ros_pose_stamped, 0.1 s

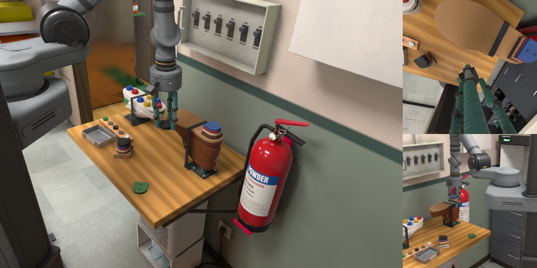R 406 -238 218, 3 -3 -100, 55 -83 4, 48. Base. Camera -400 -536 729, 82 17 -54, 26 -96 9
pose: {position: {x: 0.4061, y: -0.2383, z: 0.2181}, orientation: {x: 0.957, y: 0.288, z: 0.009, w: 0.019}}
gripper: {position: 0.0480}
base: {forward: 0.0000, left: 0.0000, turn_left: 0.000}

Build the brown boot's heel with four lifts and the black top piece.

pose: {position: {x: 0.4189, y: -0.2950, z: 0.2511}, orientation: {x: 0.897, y: 0.434, z: 0.022, w: 0.076}}
gripper: {position: 0.0389}
base: {forward: 0.0001, left: 0.0001, turn_left: 0.000}
